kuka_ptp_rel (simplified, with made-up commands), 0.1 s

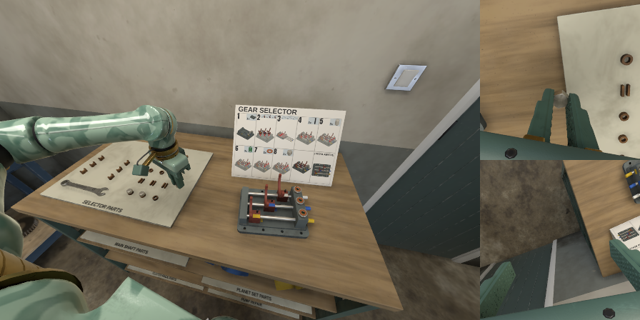R joints 142 31 -119 44 -128 156 122, 516 -368 480, 0 0 -100, 0 100 0, 110. L joints 94 74 -92 124 121 -107 71, 377 337 133, -1 1 -100, 22 97 1, 16. Torso joints 361. Base. Camera 136 30 525, 70 27 -66, 36 -93 0

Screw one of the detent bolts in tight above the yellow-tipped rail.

R: PTP_REL {A1 0.07, A2 -0.04, A3 -0.09, A4 -0.07, A5 0.01, A6 0.06, A7 -0.11}
L: PTP_REL {A1 1.26, A2 -4.16, A3 -1.27, A4 -0.09, A5 0.04, A6 0.57, A7 5.52}
L: GRIP(0.0)
